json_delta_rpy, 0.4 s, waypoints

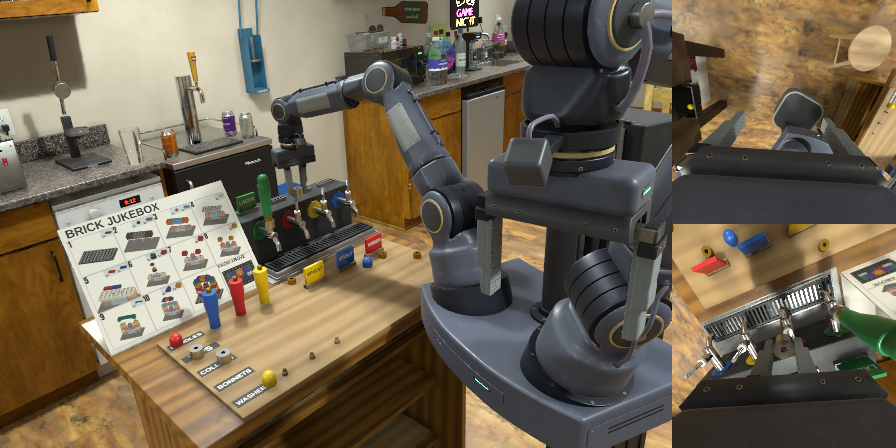R 248 -703 208, 0 0 -100, 100 10 0, 28. L 331 369 429, 0 0 -100, 42 -91 0, 110. Base. Camera 630 677 674, -31 -87 -38, -93 36 -8

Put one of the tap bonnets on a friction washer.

{"right": {"position": {"x": 7.8, "y": -3.6, "z": -1.7}, "rotation": {"roll": 0.0, "pitch": 0.0, "yaw": 5.2}, "grip": 0.16}, "left": {"position": {"x": -0.1, "y": 0.0, "z": 0.0}}}
